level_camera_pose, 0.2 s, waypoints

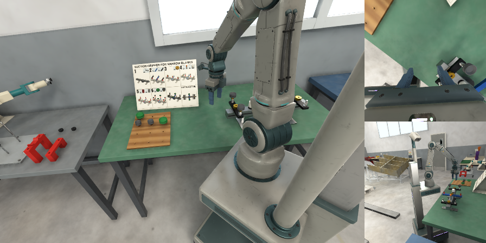R 122 458 724, 1 100 0, 63 -1 77, 63. Base. Camera 1451, -6 63 77, 100 9 0
R531615431501600500563499577063 B500500500

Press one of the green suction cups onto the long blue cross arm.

R515619434500600500563500577063
